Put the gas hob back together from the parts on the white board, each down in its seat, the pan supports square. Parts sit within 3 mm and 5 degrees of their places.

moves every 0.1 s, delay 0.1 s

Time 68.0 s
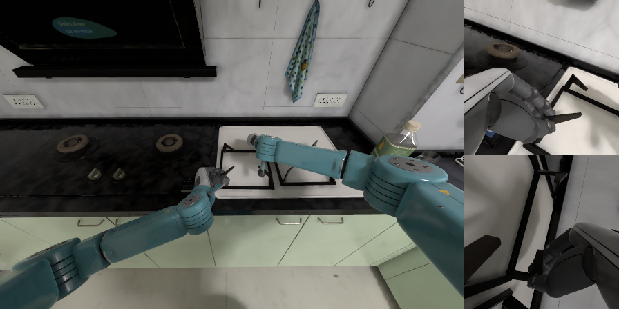C543 R533613386554564554429500571000t515539625i523554626m506553626e579563298 L492613345558558558571500429000t515461624i524446626m506445625e417596270 E500543

R500478500 L500478500
R500469500 L500470500
R500466500e505480504 L500466500e500489512
R499466500t500513495 L500466500e500488514
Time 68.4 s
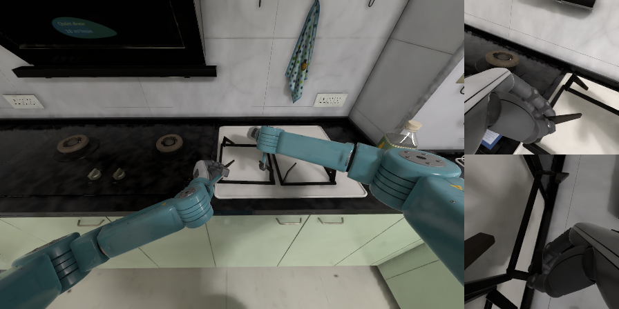C543 R533602386554564555429499570000t515539625i523554626m506553626e581557299 L492602345558557558571500429000t515461624i524446626m506445625e417593274 E500543

R499471499 L500471500
R500478500 L500478499
R500486500 L500485500
R500492500 L500493500
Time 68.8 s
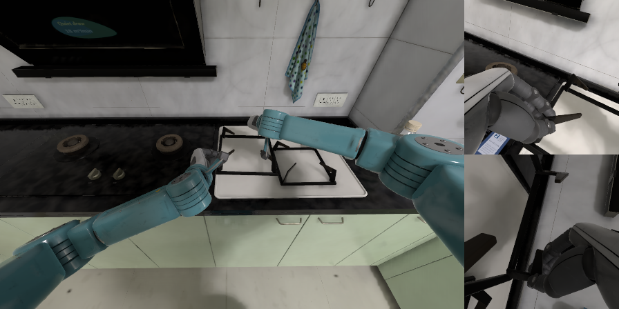C543 R533592386554564555429499570000t515539624i523554626m506553626e582552299 L492592345558557558571500429000t515461624i524446626m506445625e418590277 E500543

hold
L500499499
hold
B500502500
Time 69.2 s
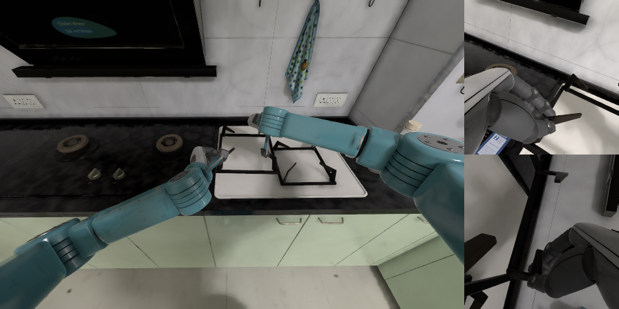C543 R533592386554564555429499571000t515539624i523554626m506553626e582551299 L492592345558557558571500429000t515461624i524446626m506445625e418590277 E500543

B501506500
B502511501
B503517501
B504524501
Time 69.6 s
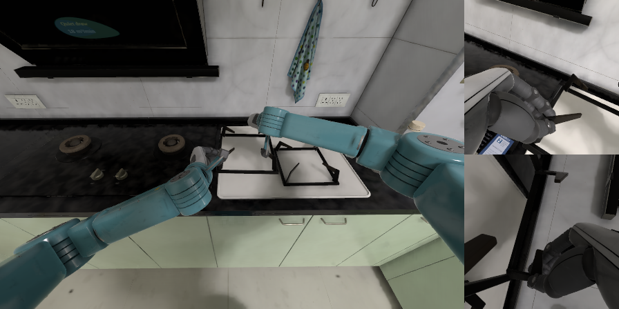C543 R533592386554564555429499570000t515539624i523554626m506553626e582552299 L492592345558557558571500429000t515461624i524446626m506445625e418590277 E500543

B505530501
B506535502
B507539502
B508544502
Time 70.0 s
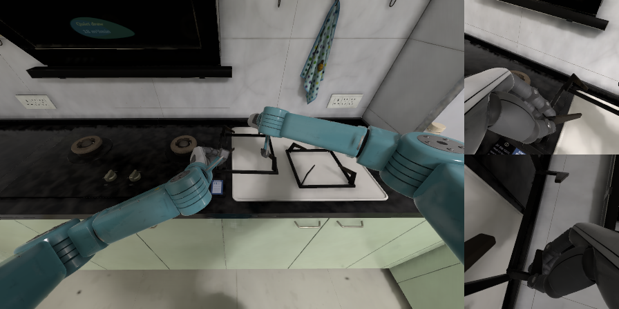C543 R533592386554564555429499571000t515539624i523554626m506553626e582552299 L492592345558557558571500429000t515461624i524446626m506445625e418590277 E500543

B509549502
Lt502488496i498507497 B509553503
B510556503
B510560503
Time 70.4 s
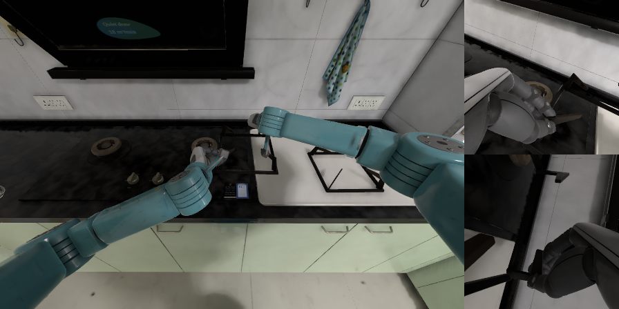C543 R533592386554564555429499570000t515539624i523554626m506553626e582552299 L492592345558557558571500429000t515461624i524447625m506446625e418590277 E500543

Rt499512496 B511563503
B511565503
B512567504
B512569504
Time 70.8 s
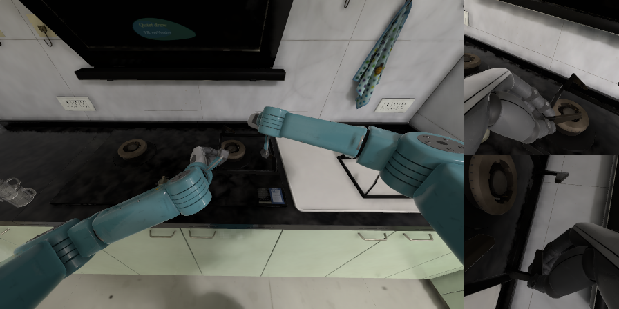C543 R533592386554564555429499571000t515538624i523553626m506553626e582552299 L492592345558557558571500429000t515461624i524447625m506446625e418590277 E500543

B512569503
B512570503
B512570504
B512569504
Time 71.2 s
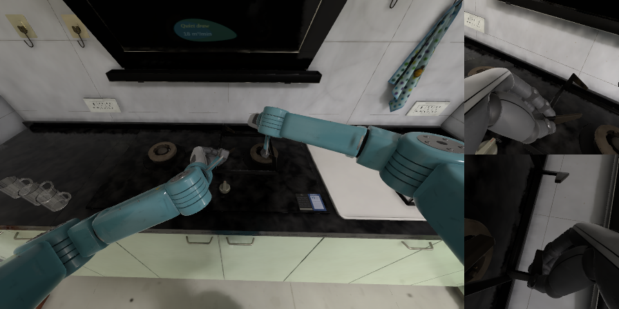C543 R533592386554564555429499571000t515538624i523553626m506553626e582552299 L492592345558557558571500429000t515461624i524446625m506446625e418590277 E500543

B512568503
B511566503
B511564503
R500499499 B511562503
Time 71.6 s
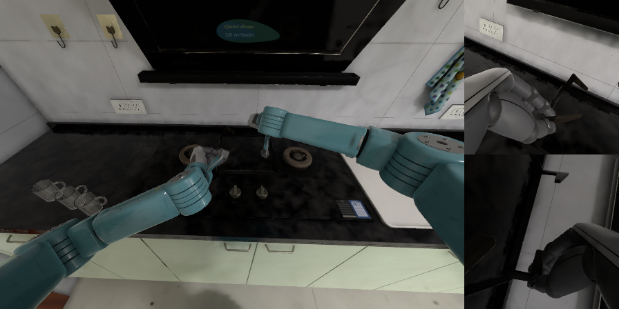C543 R533592386554564555429499571000t515538624i523553626m506553626e582552299 L492592345558557558571500429000t515461624i524446625m506446625e418590277 E500543

B510559503
B509555503
B509551503
B508546502
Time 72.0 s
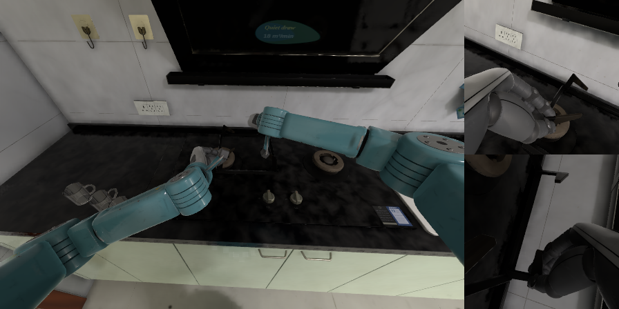C543 R533592386554564555429499571000t515538624i523553626m506553626e582552299 L492592345558557558571500429000t515461624i524447625m506446625e418590277 E500543

B507542502
B506537502
B506532502
B505527501
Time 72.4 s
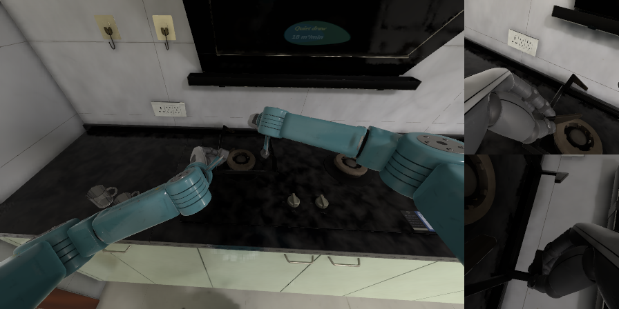C543 R533592386554564555429500571000t515538624i523553626m506553626e584552299 L492592345558557558571500429000t515461624i524447625m506446625e420590277 E500543

B504521501
B503515501
B501509500
hold
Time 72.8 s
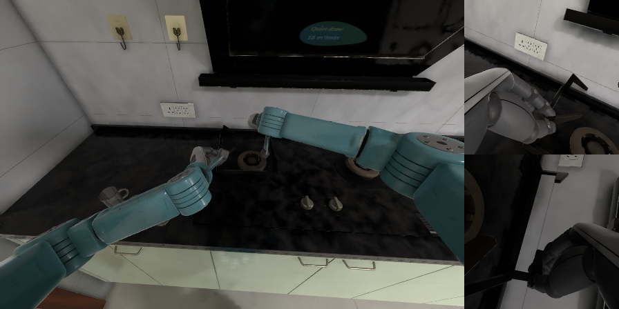C543 R533592386554564555429500571000t515538624i523553626m506553626e582552299 L492592345558557558571500429000t515461624i524447625m506446625e418590277 E500543

hold
hold
hold
hold
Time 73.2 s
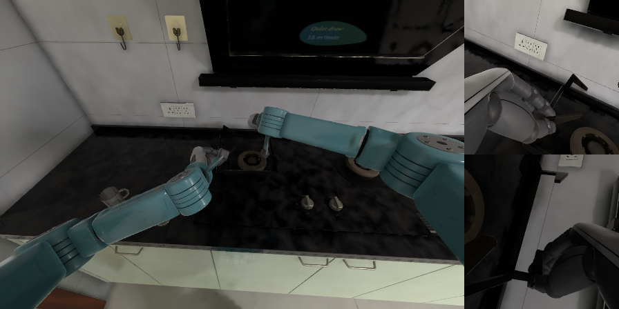C543 R533592386554564555429499571000t515538624i523553626m506553626e582552299 L492592345558557558571500429000t515461624i524447625m506446625e418590277 E500543

hold
hold
R511502502500501500500 L509503503500501500500
R520508503500502500500 L518508506500502500500
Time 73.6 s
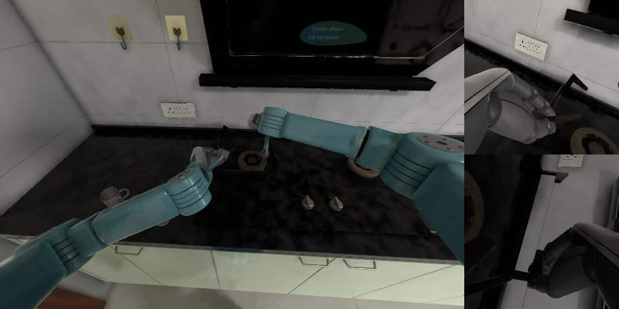C543 R535592386554564554429500571000t515538624i523553626m506553626e583552299 L494592346558557558570500429000t515461624i524447625m506446625e419590278 E500543

R520519503 L518518505
R512527502 L511527503e506508495
R504530500 L504531501e501508492
R501529500 L501529500e498508491
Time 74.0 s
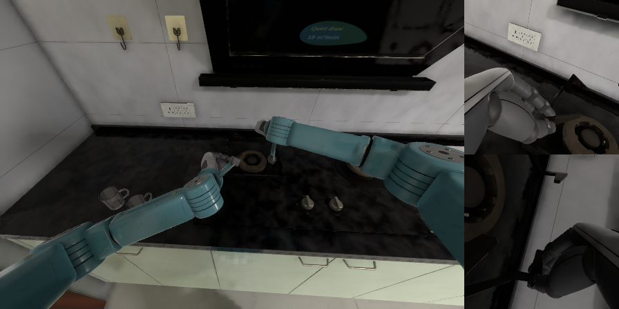C543 R541603387555564554430500572000t515538625i523553626m506553626e585557297 L499603347559557557569500428000t515461624i524447625m506446625e423593276 E500543

R500523499 L500523499e498506492
R499517499 L499517499
R499512500 L499512499
R500510499 L500510499
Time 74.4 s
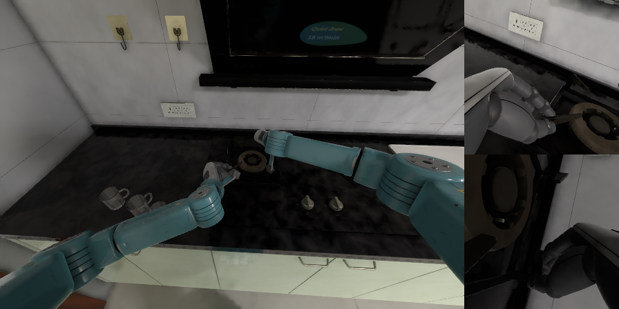C543 R541611387555564554430499572000t515538625i523553626m506553626e584561297 L499611347559557557569500428000t515461624i524447625m506446625e422595274 E500543

R500504500
L500502499
hold
hold
R500502500t500509497i500496499m499495498 Lt501492497i499506498m500504498
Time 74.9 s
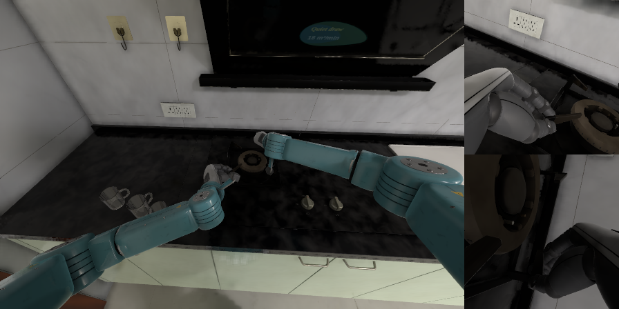C543 R541613388555564554430499572000t514538625i523553626m506553626e583562297 L499613347559557557569500428000t516461624i524446625m506446625e423596273 E500543

Rt500503499i500499499m500498499 Lt500497499i500502499m500501499
Rt500499500i500501500m500501500 Lt500501500i500499500m500499500
Rt500499500i499502500 Lt500501500i500498500m500498500
Rt500498500i500502500m500502500 Lt500502500i499498500m500498500
Rt501498500i500503500m500503500 Lt500502500i500498500m500497500
Rt501495500i500506500m500507500 Lt500505500i500494500m500494500
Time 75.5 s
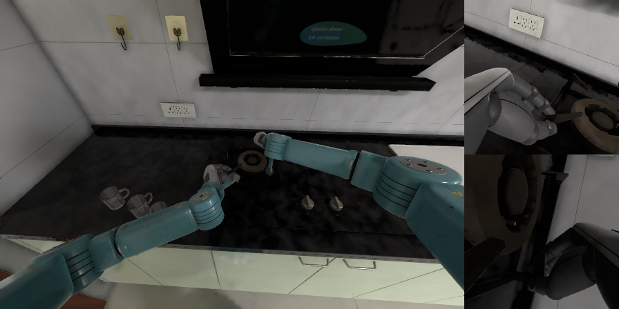C543 R541613387555564554430500572004t513536625i523555625m506555626e583563297 L499613347559557557569500428005t516463625i524444625m506444625e423596273 E500543

Rt501492500i500510500m500510500 Lt500508500i500491500m500492500
Lm500493500
Rt501496500
Ri501502500
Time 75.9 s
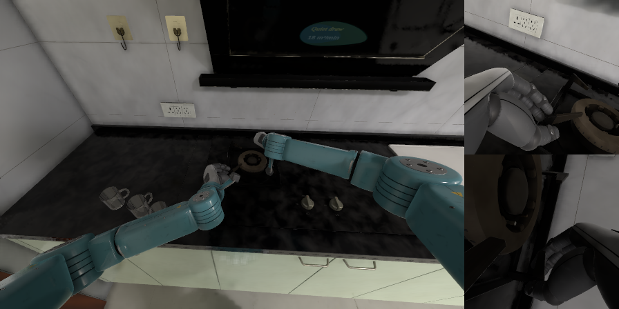C543 R541613387555564554430499572022t515528625i523565625m506565626e583563297 L499613347559557557569500428021t516471624i524435625m506435625e423596273 E500543

hold
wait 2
R500487500t500499500i500502500m500502500 L500489500t499502500i500498500m500498500
R498475500 L498477500
R489472499 L490472498e491491507
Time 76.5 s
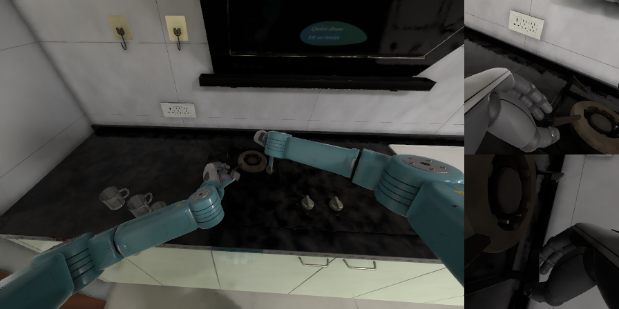C543 R540608387555564554430499572024t515528625i524566625m506567626e584560297 L499608347559557557569500428024t515472624i524434625m506434625e422595274 E500543

R479476498500499500500t500499500e491486507 L482475496500499500500t500501500e484491504
R475483498 L479483495500498500500e483494499
R478490498499499500500 L481490496e485496496
R488497498 L489496498500499500500e490498497
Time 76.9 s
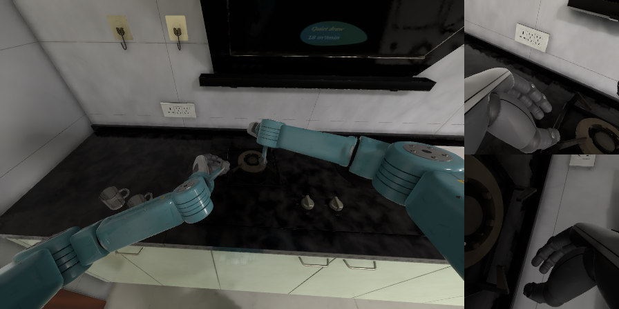C543 R531600386554564554429500571025t515527625i524567625m506567626e579556300 L491600345558557558571500429025t515473624i524433625m506433625e416592274 E500543

hold
L500500500
hold
hold
B500497500
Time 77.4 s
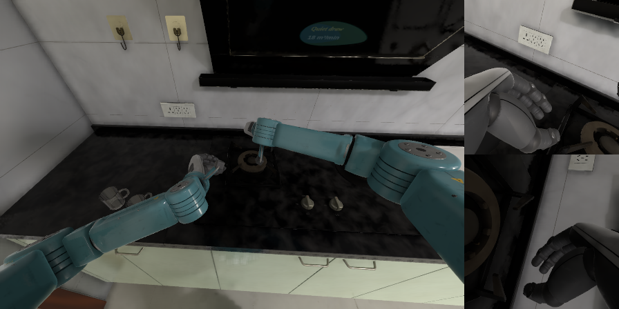C543 R530600386554565554429500571025t515527625i524567625m506567626e578556300 L490600345557557558571500430025t515473624i524433625m506433625e415592274 E500543

B499493500
B498488500
B498484500
B497479499
